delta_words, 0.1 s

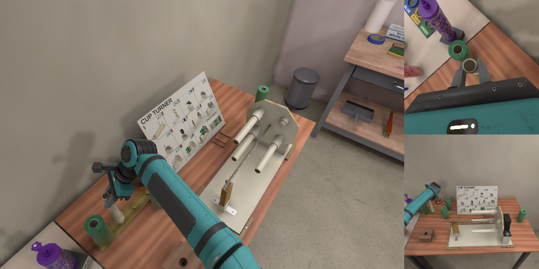R -296 755 368, -56 79 -26, -42 0 91, 26. Base. Camera 948, 1 76 65, 100 -2 0

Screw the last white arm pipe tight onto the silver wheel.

R up 21 near 1 tipaway 0 close 25 B500500500
